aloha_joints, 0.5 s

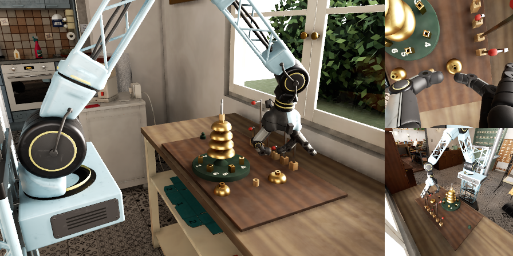R joints 5 30 -6 108 26 43 -11, 703 -40 117, 9 24 -97, 95 -32 1, 21, tips 0 -24 158, 30 124 158, 0 21 160, -30 123 159. Torso joints 421. Base. Camera 41 -703 529, 45 83 -33, 88 -48 -2
[0.094, 0.516, -0.099, 1.883, 0.459, 0.750, -0.199, 0.14, 0.000, -0.024, 0.158, 0.030, 0.124, 0.158, 0.000, 0.021, 0.160, -0.030, 0.123, 0.159, 0.421, 0.000, 0.000, 0.000]

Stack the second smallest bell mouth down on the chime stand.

[0.124, 0.612, -0.082, 1.823, 0.471, 0.725, -0.241, 0.14, 0.000, -0.024, 0.158, 0.030, 0.124, 0.157, 0.000, 0.021, 0.160, -0.030, 0.126, 0.156, 0.421, 0.000, 0.000, 0.000]
